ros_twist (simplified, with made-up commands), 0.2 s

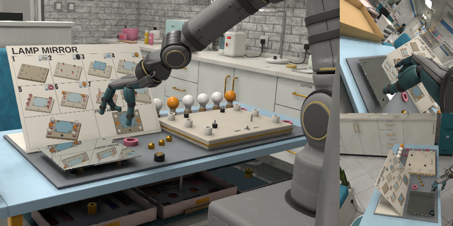R 491 206 987, 19 9 -98, 88 42 21, 43, tips 13 4 106, 18 78 107, 4 42 87. Base. Camera -365 647 1234, 80 -55 -24, -56 -83 4

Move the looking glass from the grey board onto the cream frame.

twist: {linear: {x: 0.000, y: 0.000, z: 0.000}, angular: {x: 0.00, y: 0.00, z: 0.00}}
gripper: {position: 0.061}
thumb: {thumb_x: 0.000, thumb_y: -0.016, thumb_z: -0.001}
index: {index_x: -0.016, index_y: 0.009, index_z: -0.001}
middle: {middle_x: 0.001, middle_y: -0.006, middle_z: -0.042}
cmd_vel: {linear: {x: 0.000, y: 0.000}, angular: {z: 0.00}}
